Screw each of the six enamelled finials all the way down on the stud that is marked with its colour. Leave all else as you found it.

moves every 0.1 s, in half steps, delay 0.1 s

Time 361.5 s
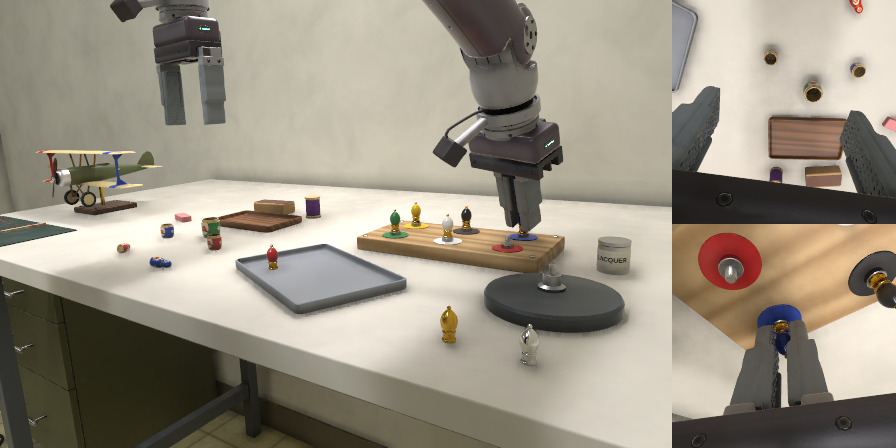C513 R558539413524593528458484589012e501463346 L451504436499600499430500571094e415406392

R499498499528602531500
R501498499530602532500
R500500500530602532500e500512497 Le501500501
R500500500530602532500
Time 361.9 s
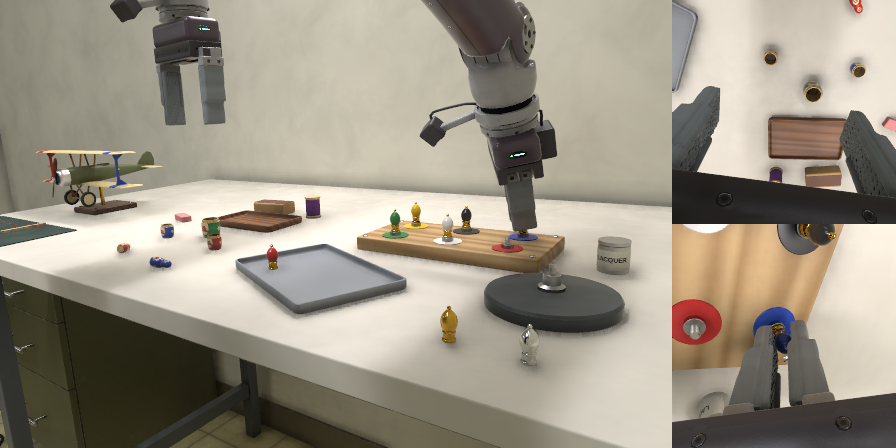C513 R558539413524593528525467591013e501462346 L451504436499600499430500571094e415405392

R500502500528602531500
R500502497528602531500
R499502499528602531500
R500502500528602531500
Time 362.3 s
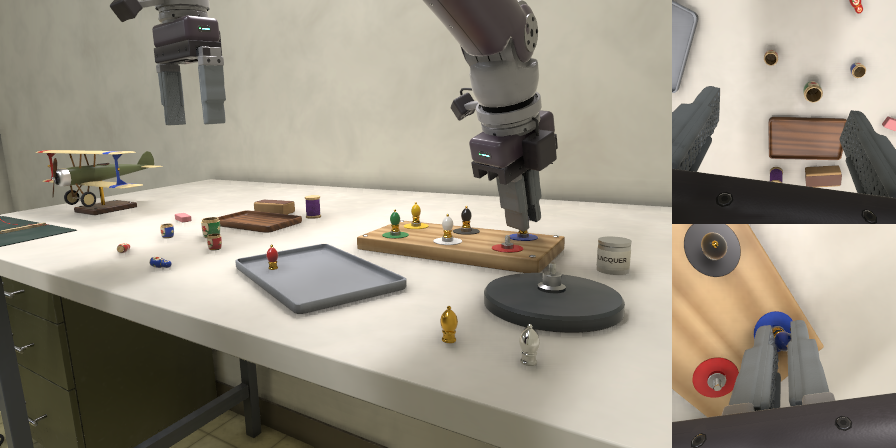C513 R558538412524593528585466539013e501463346 L451504436499600499430500571094e415405392

R500502500527598530500
R499502499521580524500
R499502499516558518500
R499502499510538513500
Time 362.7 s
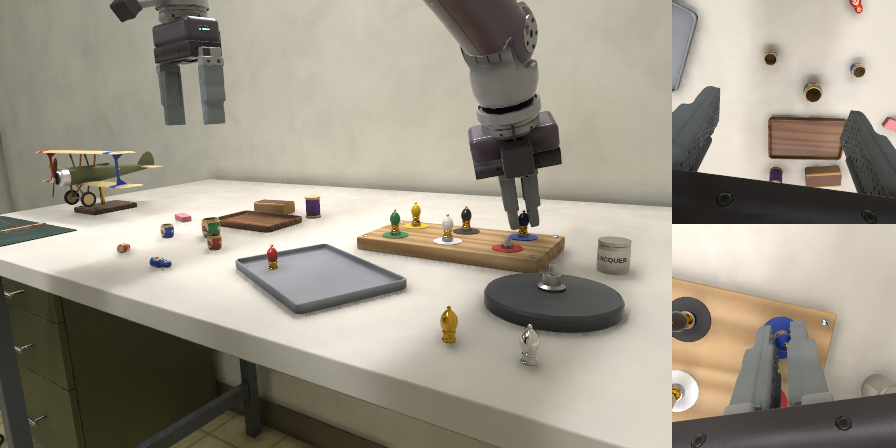C513 R558538413524593528593486465012e501462346 L451504436499600499430500571094e415405392

R499502499507526507500
R497502497504514504500
hold
hold
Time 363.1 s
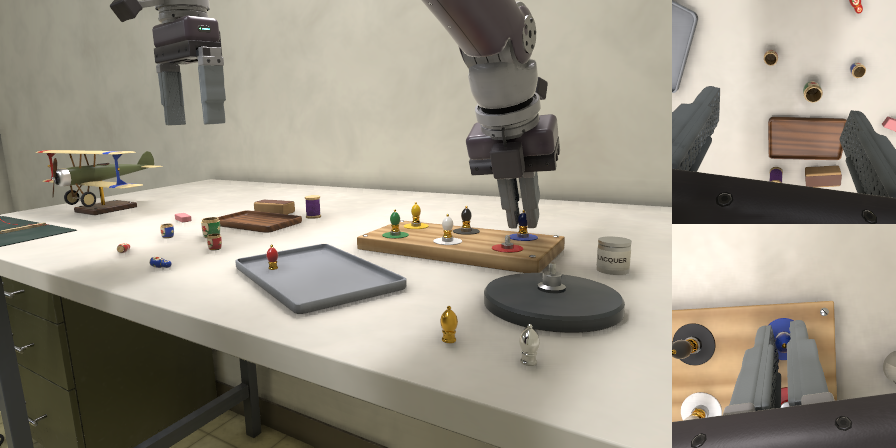C513 R558538413525593528586492450012e501462346 L451504436499600499430500571094e415405392

hold
R499498499500500500500
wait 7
R497498497500500500518
hold
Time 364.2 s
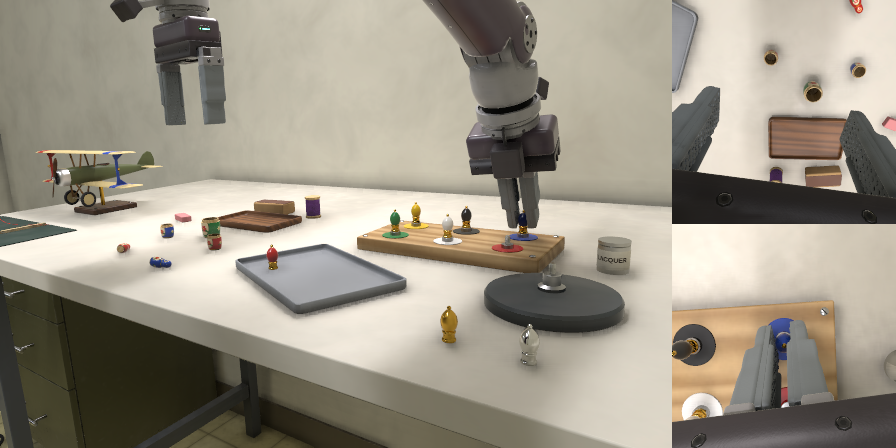C513 R558538413525593528586493449012e501462346 L451504436499600499430500571094e415405392

R497500497
hold
R499494496500500500506
R499472496
